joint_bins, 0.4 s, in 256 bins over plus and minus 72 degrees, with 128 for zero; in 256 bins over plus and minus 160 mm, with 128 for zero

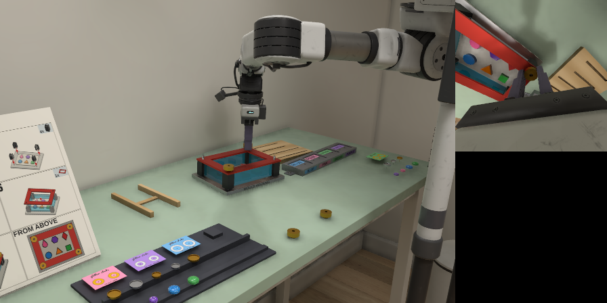R joints -66 96 105 116 91 73 90, 671 80 71, 1 0 -100, 66 -75 0, 24. Torso joints 684. Base. Camera -189 1127 499, 63 -71 -32, -74 -67 3

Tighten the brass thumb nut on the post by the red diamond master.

128 128 128 128 128 128 159 43 127 128 128 128
